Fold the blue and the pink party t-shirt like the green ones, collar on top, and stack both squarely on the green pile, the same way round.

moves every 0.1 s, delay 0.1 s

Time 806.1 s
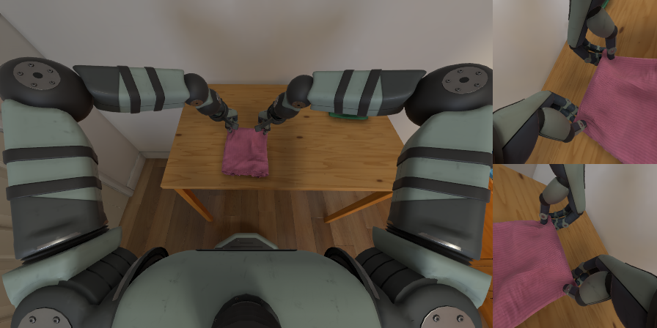C560 R517620355504600491464510593003t514534603i518550605m503548605r489544603e575540300 L485620356494599492455490411003t514466603i518450605m503451605r490455602e427538300 E500560

R502480497503500500500e505493495 L501479497504501499500
R502478497504500500500e504493494 L502478497504500499500e496493495
R502477497504500500500e503491493 L502477497504500500500
R502476497504500499500e502490493 L501476497504500500500
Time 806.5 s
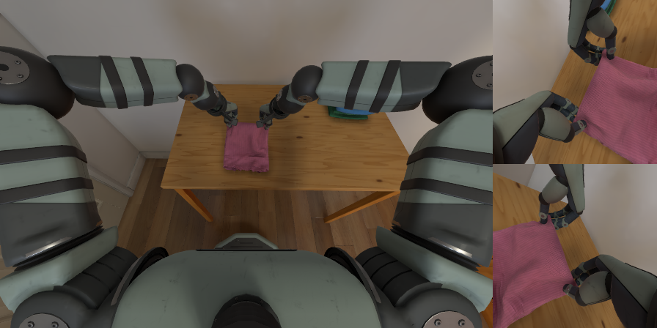C560 R518612354504600496464505593003t514534603i518551605m503548605r489544603e578536297 L486612355495600497455495411003t514466603i518450605m503451605r490455602e425533297 E500560

R502475498504500499500 L502474498504500500500
R502474498504500500500 L502474499504500500500
R502474499505500500500 L503474500504500500500
R503473501505501500500 L503473501505500500500
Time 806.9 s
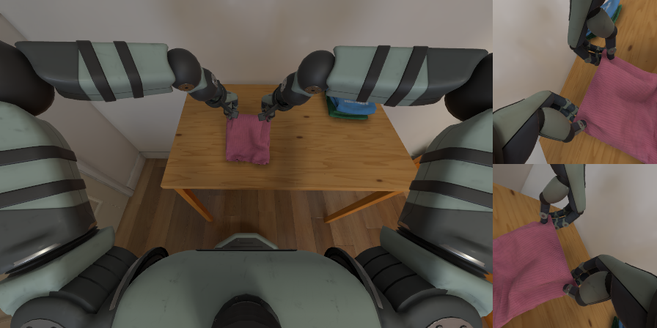C560 R519601354505600502464500593003t514534603i518551605m503548605r489544603e579531293 L487601355495600503455500411003t514466603i518450605m503451605r490455602e425528294 E500560

R504472503505501500500 L504472502506500500500
R504472504506500500500 L504472504506500499500
R504472506506500499500 L504472506505500499500
R504473507506500499500 L503473507505501500500
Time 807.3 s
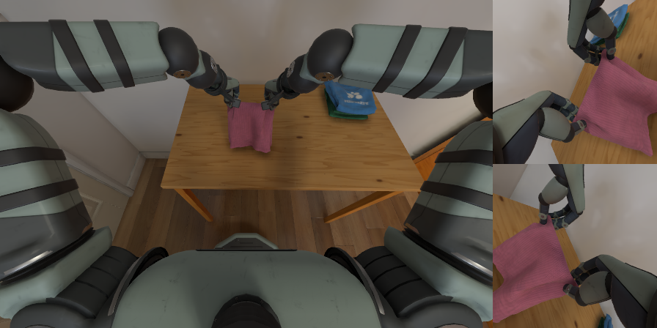C560 R520590355505599510465492593003t514534603i518551605m503548605r489544603e580526289 L488590357495599511455508411003t514466602i518450605m503451605r490455602e425523290 E500560

R503474507506500500500 L503474508506501500500
R504476507506500500500 L504476508506500500500
R504477507505500500500 L504477507506500500500m501505498
R504479508505501500500e500499499 L504479507505500500500e504499500
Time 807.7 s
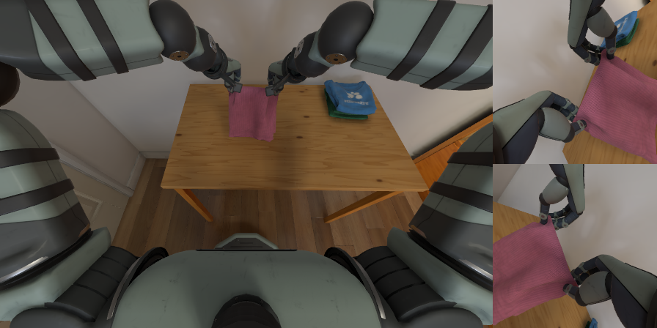C560 R522579359506598519465484592003t514534603i518551605m503549605r489544603e581522286 L490579361496598519454515412003t514466602i518450605m503451605r490455602e427520287 E500560

R504480508505501500500 L503480508505500499500
R504482509505500499500 L503482510505500499500
R503483510505500499500 L503482510505500500500
R503484509505500500500 L503484509505500500500
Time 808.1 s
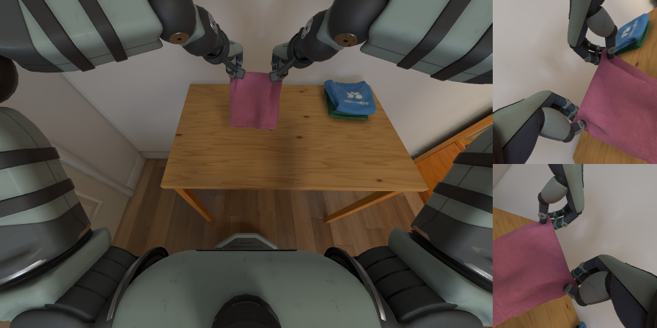C560 R524570364506596526465478591003t514534603i519551605m503549605r489544603e581521284 L492570365496596526454522414003t514466602i518450605m504451605r490455602e429519287 E500560

R503485509505500500500 L503485509505500500500
R503487509505500500500 L503487509505500500500
R503488510504500500500 L502488509504500500500
R503489509504500500500 L502489509504500499500r500501500
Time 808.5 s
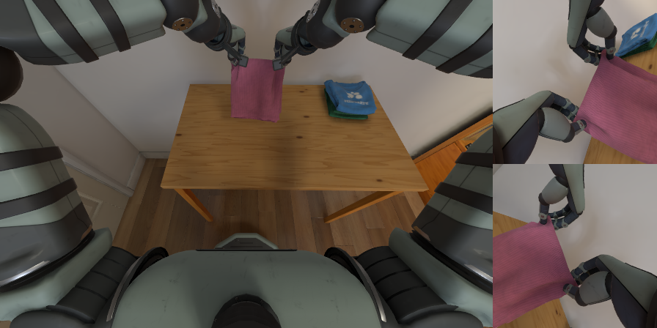C560 R525564368506594532465472589003t514534603i519551605m503549605r489544603e580520284 L493564370496594533454528416003t514466602i518450605m504451605r490455602e432518287 E500560

R502490508 L502490508504500499500
R501494504502500500500 L501495504
hold
hold
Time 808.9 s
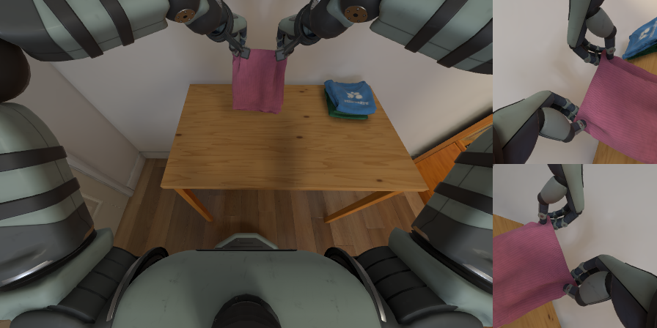C560 R526560372506593536465468588003t514534603i519551605m503549605r489544603e580520284 L494560374497593537454532417003t514466602i518450605m504451605r489455603e433518287 E500560

hold
R500499499 L499499499
hold
hold
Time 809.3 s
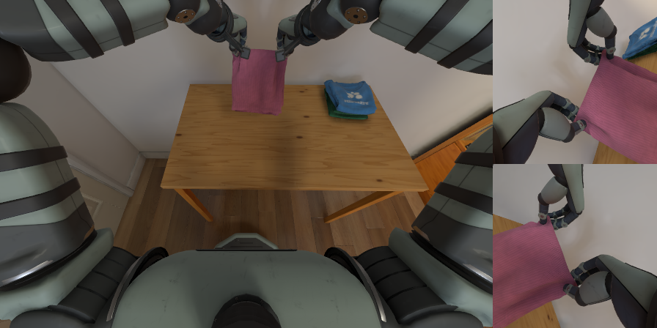C560 R526560372506593536465468588003t514534603i519551605m503549605r489544603e580520284 L494560374497593537454532417003t514466602i518450605m504451605r489455603e433518287 E500560

B501496500
B503489500
B506480500
B508472500
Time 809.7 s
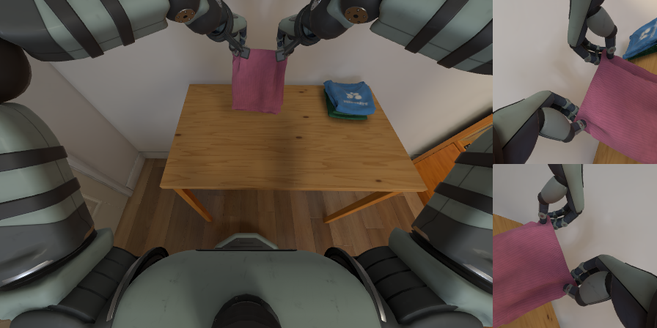C560 R527560372507593536465468588003t514534603i519551605m503549605r489544603e581520284 L494560374498593537454532417003t514466602i518450605m504451605r489455603e435518288 E500560

B510464499
B512456499
B514450500
B516445500
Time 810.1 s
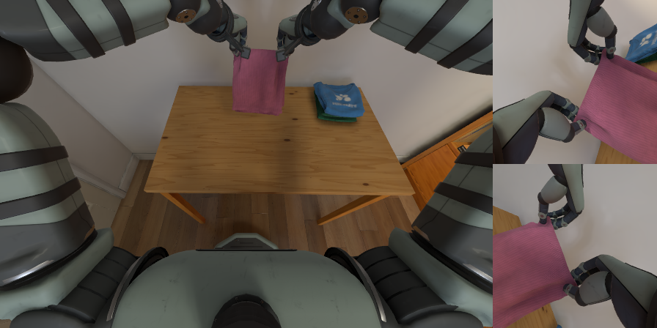C560 R527560372506593536465468588003t514534603i519551605m503549605r489544603e581520284 L495560374497593537454532417003t514466602i518450605m504451605r489455603e434518287 E500560

B517441499
B517438499
B518435500
B519433500
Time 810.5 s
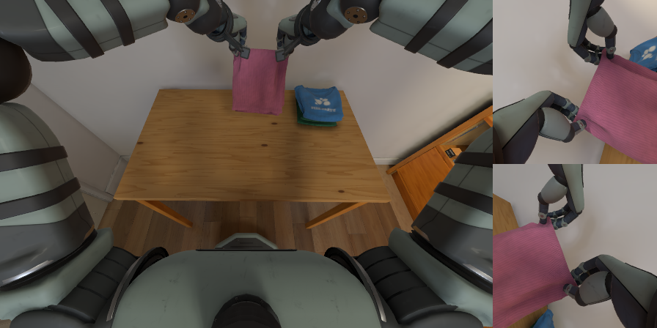C560 R526560372506593536465468588003t514534603i519551605m503549605r489544603e580520284 L494560374497593537454532417003t514466602i518450605m504451605r489455603e434518287 E500560

B519433499
B518435499
B517437499
B517440500
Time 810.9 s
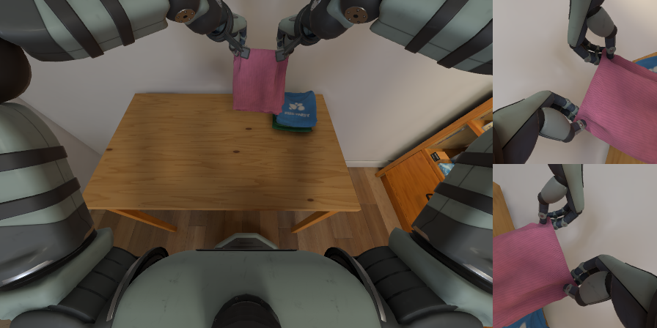C560 R526560372506593536465468588003t514534603i519551605m503549605r489544603e579520284 L494560374497593537454532417003t514466602i518450605m504451605r489455603e433518287 E500560

B516444500
B514449500
B512456499
B510463499
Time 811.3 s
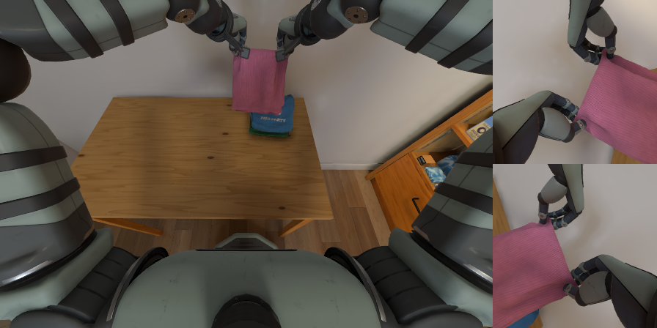C560 R526560372506593536465468588003t514534603i519551605m503549605r489544603e579520284 L494560374497593537454532417003t514466602i518450605m504451605r489455603e433518287 E500560

B509471500
B506479500
B504487500
hold
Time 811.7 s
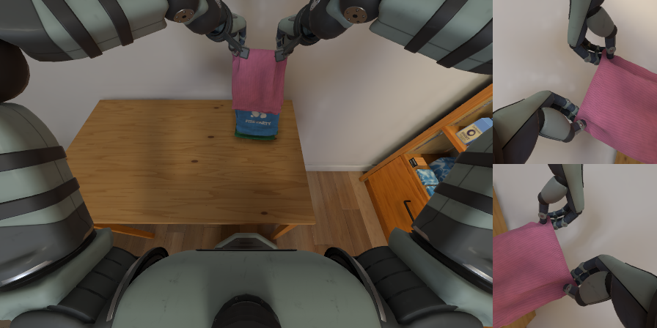C560 R526560372506593536465468588003t514534603i519551605m503549605r489544603e579520284 L494560374497593537454532417003t514466602i518450605m504451605r489455603e432518287 E500560

hold
L498499498
hold
hold
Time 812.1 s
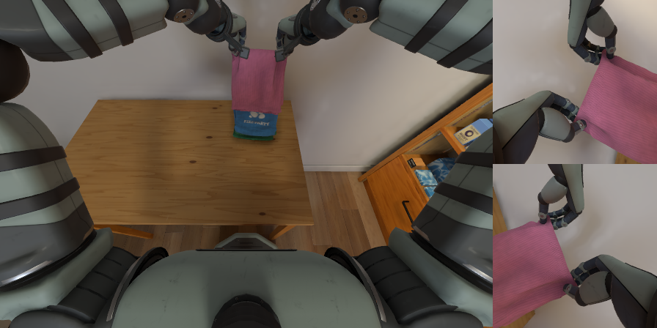C560 R526560372506593536465468588003t514534603i519551605m503549605r489544603e580520284 L494560374497593537454532417003t514466602i518450605m504451605r489455603e433518287 E500560

hold
hold
hold
hold
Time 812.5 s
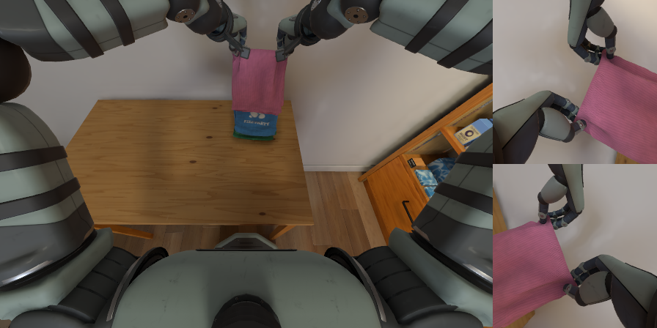C560 R526560372506593536465468588003t514534603i519551605m503549605r489544603e580520284 L494560374497593537454532417003t514466602i518450605m504451605r489455603e433518287 E500560

hold
hold
hold
hold
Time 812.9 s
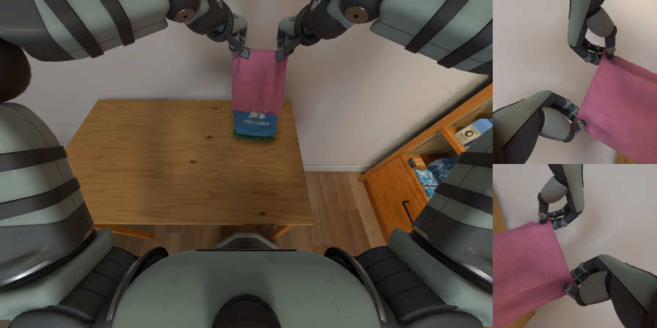C560 R526560372506593536465468588003t514534603i519551605m503549605r489544603e580520284 L494560374497593537454532417003t514466602i518450605m504451605r489455603e433518287 E500560

hold
hold
hold
hold
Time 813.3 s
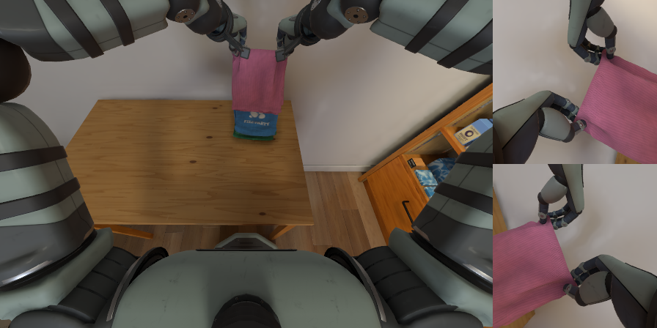C560 R526560372506593536465468588003t514534603i519551605m503549605r489544603e580520284 L494560374497593537454532417003t514466602i518450605m504451605r489455603e433518287 E500560

hold
hold
hold
hold
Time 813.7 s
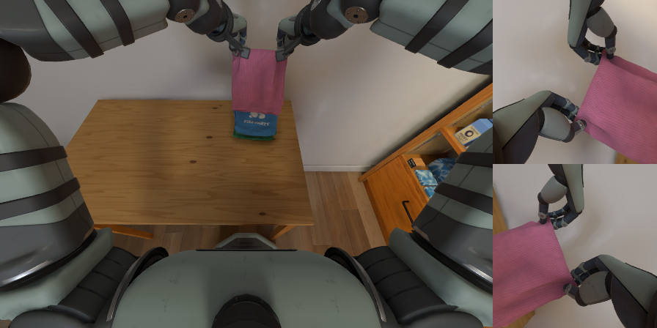C560 R526560372506593536465468588003t514534603i519551605m503549605r489544603e580520284 L494560374497593537454532417003t514466602i518450605m504451605r489455603e433518287 E500560

hold
hold
R500499504502500500500 L499499504502500500500
R500500509503500500500 L499500509503500500500
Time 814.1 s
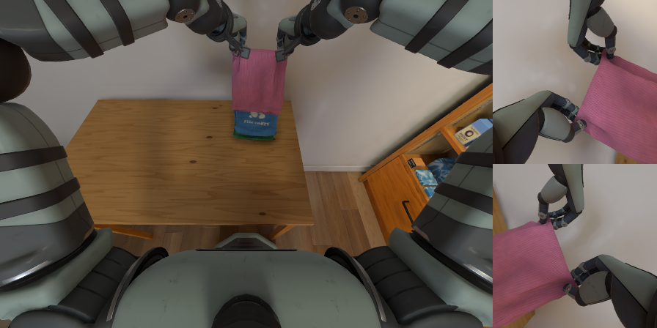C560 R526560373506593537465468588003t514534603i519551605m503549605r489544603e580520284 L494560374497593538454532417003t514466602i518450605m504451605r489455603e433518287 E500560

R500501512504500500500 L500501512504500500500
R500501514505500500500 L500501514505500500500
R500500515505500500500 L500501515505500500500
R500501515505500500500 L499501515505500500500
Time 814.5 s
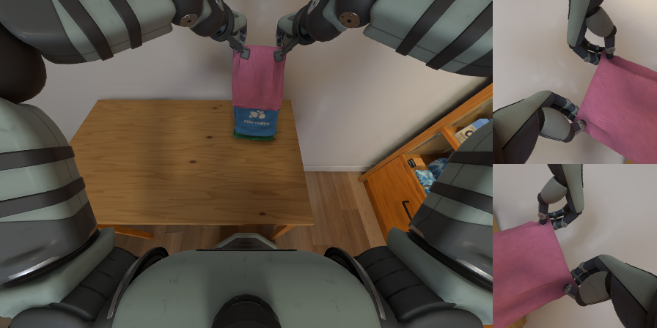C560 R526561379506590542465462586003t514534603i519551605m503549605r489544603e579521286 L494561380497590543454537419003t514465602i518450605m504451605r489455603e435519289 E500560

R500501516506500500500 L500501516506500499500
R500500517506500499500 L500502517506500499500
R500501518506500499500 L499501518506500500500
R501501518506500500500 L499501519506500500500
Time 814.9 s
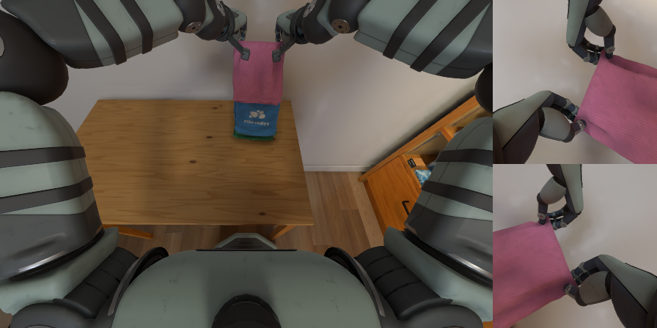C560 R527561387507587549465456583003t514534603i519551605m503549605r489544603e577524289 L495561388498587550454544423003t514465602i518450605m504451605r489455603e436522292 E500560

R501501518506500500500 L500501519507500500500
R501501519506500500500 L500502518506500500500
R500501519507500500500 L499501518506500500500
R500501518507500500500 L499502519506499499500
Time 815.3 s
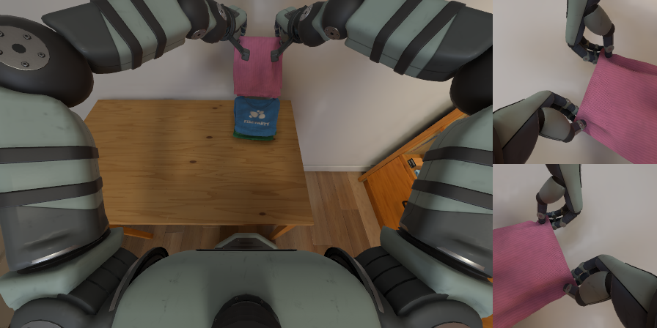C560 R527562396507582557465449578003t514534603i519551605m503549605r489544603e575527292 L495562397498582557454550427003t514465602i518450605m504451605r489455603e439526296 E500560

R501501518506500500500 L499502518507500499500
R501501517506500500500 L500501517506500500500
R500501516506500500500 L499501516506500500500
R500501516505501500500 L500501515506500500500
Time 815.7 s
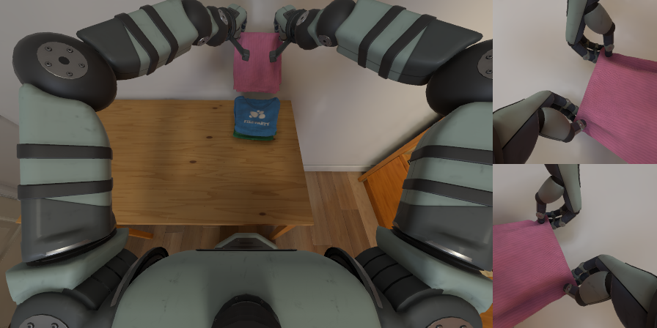C560 R527563404507577564464442573003t514535603i519551606m503549605r489544603e573531296 L495563405499576564454557432003t514465602i518450605m504451605r489455603e442531299 E500560

R500501515505500500500m501494498e492514511 L499501515505500500500
R500500513505500500500e494514510 L499501514505500500500
R501501512505500500500 L500501512504500500500
R500501510504500500500r500499500 L499501510504500500500
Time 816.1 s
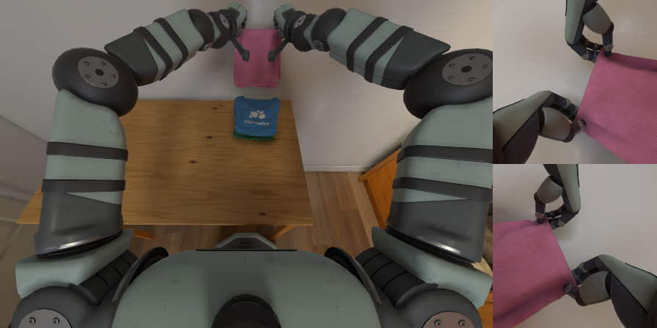C560 R527563411508572569465437569003t514535602i519551606m503549605r489544603e570535299 L495564413499572570454562436003t514465602i518450605m504451605r489455603e446537302 E500560

R500499505 L499500505
hold
R500498498
hold
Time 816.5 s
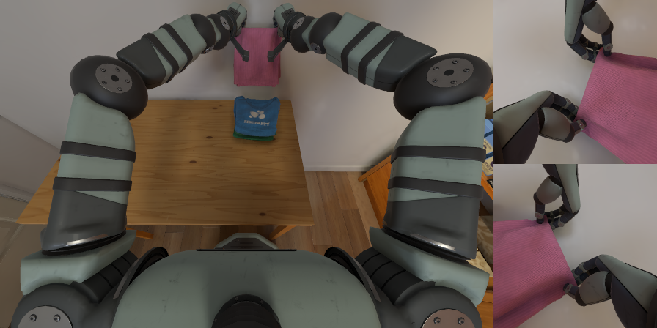C560 R527564414508570571465436568003t514535602i519551606m503549605r489543603e568537301 L496564415499570572454563438003t514465602i518450605m504451605r489455603e448540303 E500560

hold
hold
L499499498
L498499497
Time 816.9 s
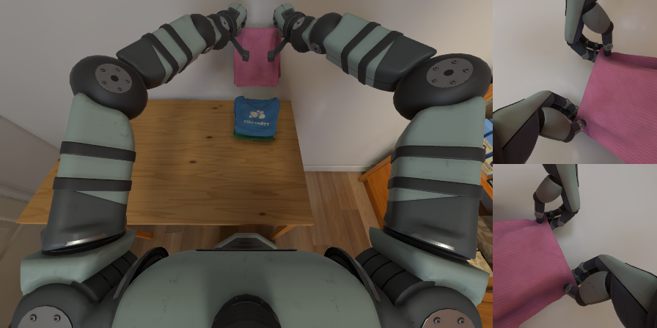C560 R528564414508570571465436568003t514535602i519551606m503549605r489543603e568537301 L495564415499570572454563438003t514465602i518450605m504451605r489455603e448540303 E500560

hold
hold
hold
hold
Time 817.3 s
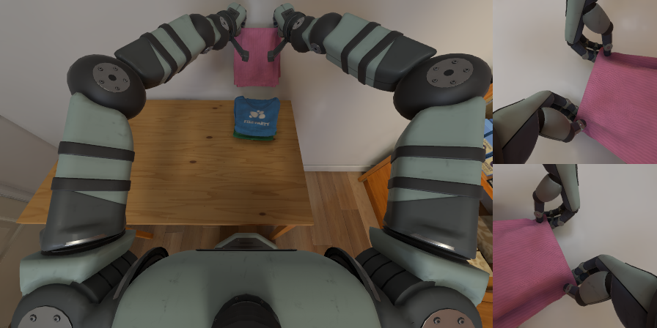C560 R528563414508570571465436568003t514535602i519551606m503548605r489543603e568537301 L495564415499570572454563438003t514465602i518450605m504451605r489455603e447539303 E500560

hold
hold
hold
R500505500 L499505499
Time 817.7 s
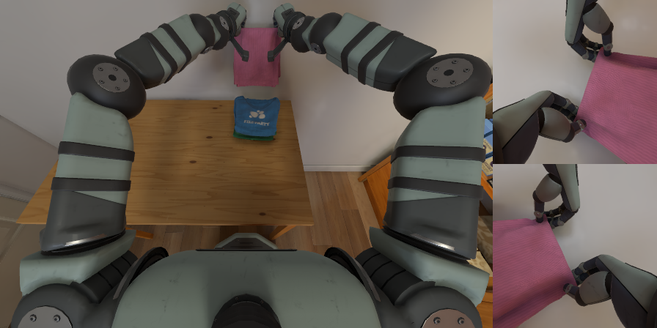C560 R528563414508570571465436568003t514535602i519551606m503548605r489543603e568537301 L495564415499570572454563438003t514465602i518450605m504451605r489455603e447539303 E500560

R500511502 L499511501
R500513502 L499514502
R500512501 L499512501
R500511500 L499510499
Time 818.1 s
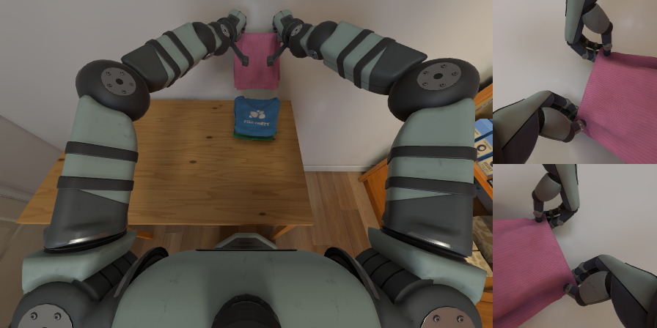C560 R528568415508570571465436568003t514535602i519551606m503549605r489543603e568539302 L495568416499570572454563438003t514465602i518450605m504451605r489455603e448542304 E500560

R500510498 L499510498
R500509498 L499509498
R500508498 L499508498
R500507495 L499507495e497506502
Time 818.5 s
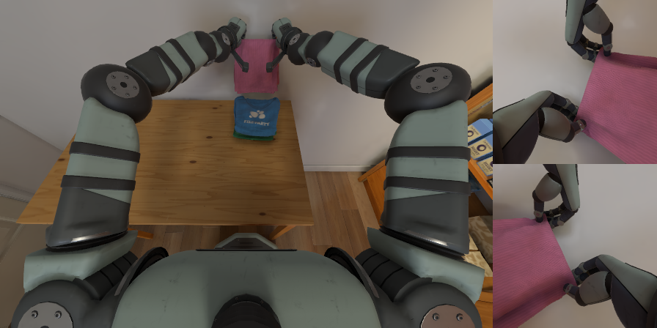C560 R528573415508570571465436568003t514535602i519551606m503549605r489543603e568541303 L495573416499570572454564438003t514465602i518450605m504451605r489455603e447543305 E500560

R499505491499500500500 L499506491499500500500e494502501
R499504486 L499504486498500500500e492497499
R499504483498500500500 L499503483
R500505483 L500504483499500500500
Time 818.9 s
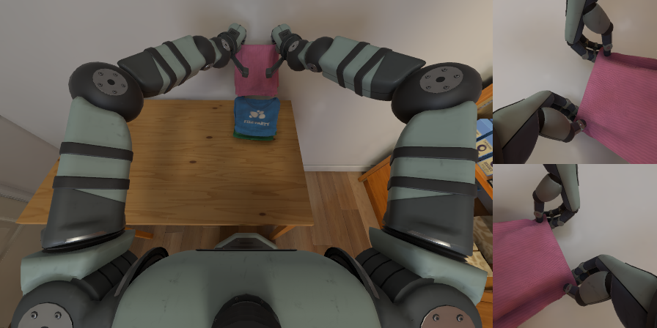C560 R527576411508571570465436569003t514535603i519551606m503548605r489543603e570541302 L495575412499571570454562436003t514465602i518450605m504451605r489455603e444542305 E500560

R500504483499500500500 L500505484498500500500
R500506484498500500500 L500506484498500500500
R500507484498500500500 L499506484498500500500
R499506484498500500500 L499506483498500500500
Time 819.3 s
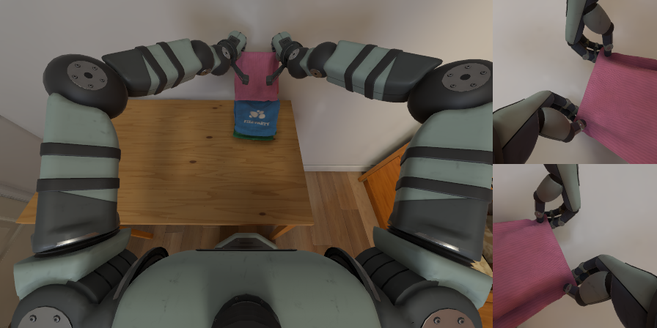C560 R527578405508573568465438570003t514535603i519551606m503548605r489543603e574539300 L495578406499573569454561435003t514465602i518450605m504451605r489455603e440539303 E500560

R499506483498500500500 L499507483498500500500
R499507483498500500500e507501498 L498507483498500500500
R499508483498500500500e507502499 L499507483498500500500
R499508483497500500500e506501498 L499508483498500500500
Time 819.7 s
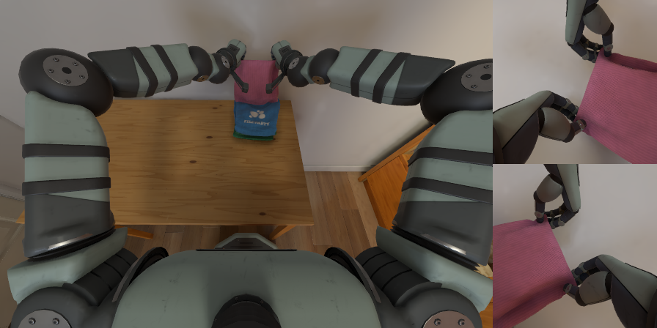C560 R527582398508575566465440572003t514535603i519551606m503548605r489543603e578538298 L494582399499575566454559433003t514465602i518450605m504451605r489455603e437536301 E500560

R499508483 L499509484498500500500
R499509484498500500500 L499508484498500500500
R499509485498500500500 L499508485497500500500
R499509485497500500500 L499509485497500500500
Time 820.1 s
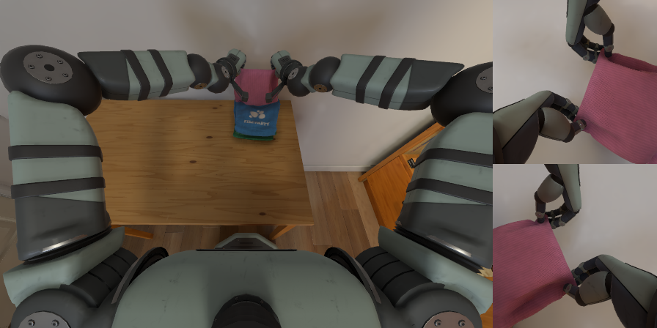C560 R527586391507577563465443574003t514535603i519551606m503548605r489543603e581537296 L494585392499577564454557431003t514465602i518450605m504451605r489455603e434535300 E500560

R499510485497500500500 L500510485498500500500e495503501
R499510485497500500500 L500511486498500500500e495504501
R500511486 L499512486497500500500e497503501
R500511486498500500500 L499511486497500500500e498502500
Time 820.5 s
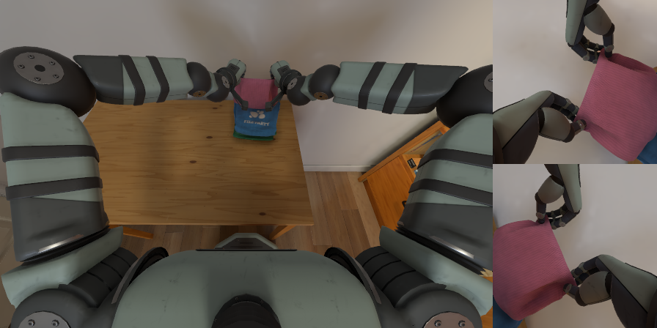C560 R526591385508580560465446576003t514534603i519551606m503548605r489543603e583537296 L494591386499579561454554429003t514465602i518450605m504451605r489455603e431535300 E500560

R500512486497500500500 L500510486498500500500e498502501
R499512487497500500500i498487495 L500511486498500501500e498503501
R499511488498500500500 L500511488497500500500
R500507492 L499507492498500500500
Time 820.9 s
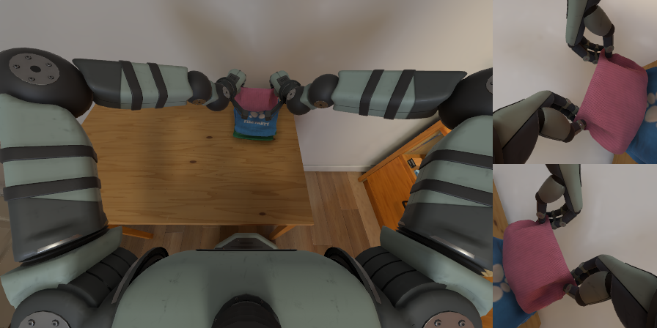C560 R526596380507582557465449578003t514534603i518551605m503548605r489543603e584538295 L494596381498581558454551427003t514465602i518450605m504451605r489455603e430535300 E500560

R500501496499500500500 L499502497
hold
hold
hold
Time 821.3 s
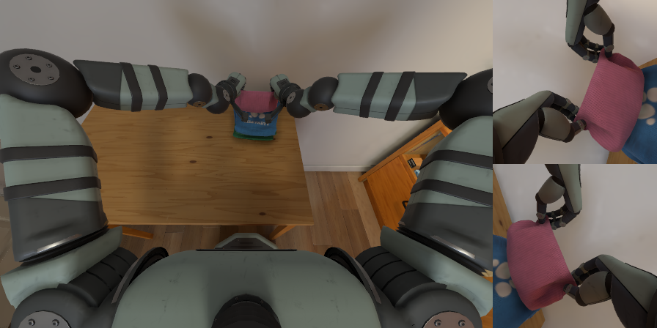C560 R526597379507582556465450579002t514534603i517551605m503548605r489543603e585538295 L494597380498582557454550427003t514465602i518450605m504451605r489455603e430536300 E500560

hold
R499499499
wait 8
R500503495 L500503495499500500500
R500506492499500500500 L500507492
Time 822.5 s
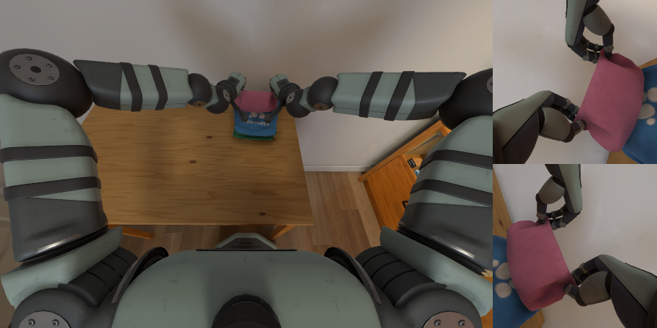C560 R526597379507582556465450579002t514534603i517551605m503548605r489543603e584538295 L494597380498582557454550427003t514465602i518450605m504451605r489455603e430536300 E500560

R500508490498500500500 L499509490498500500500
R499509490498500500500 L499509490498500500500
R499510490497501500500 L500510489498500500500
R499511489497500500500 L500511489497500500500
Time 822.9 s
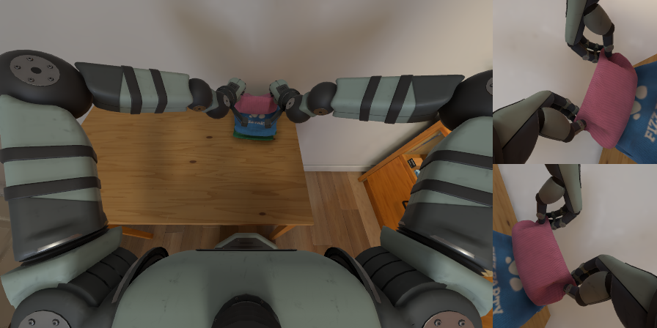C560 R526601375507584554465451580002t514534603i517551605m503548605r489543603e585539295 L494601376498584555454548425003t514465602i518450605m504451605r489455603e429536300 E500560

R499511488497500500500 L500511489497500500500
R500511489497500501500 L500511489497500500500
R499512489497500500500 L499511489497500500500
R500512489497500500500t501515494e502507503 L499512489497500500500
